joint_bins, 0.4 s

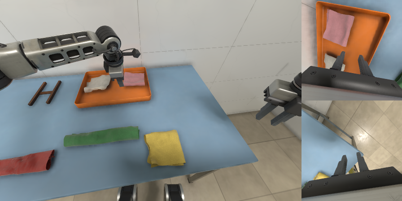R joints 100 90 -97 125 -88 92 -113, 318 -370 130, 0 0 -100, -52 -85 0, 30. L joints 86 31 -89 87 -109 82 -24, 550 139 98, 28 4 -96, -95 -15 -29, 41. Torso joints 352. Base. Head 0 49. Camera 118 0 443, 66 0 -75, 0 -100 0

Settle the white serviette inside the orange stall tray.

128 128 128 128 128 128 128 70 128 163 134 132 149 134 94 105 128 128 128 128 128 128
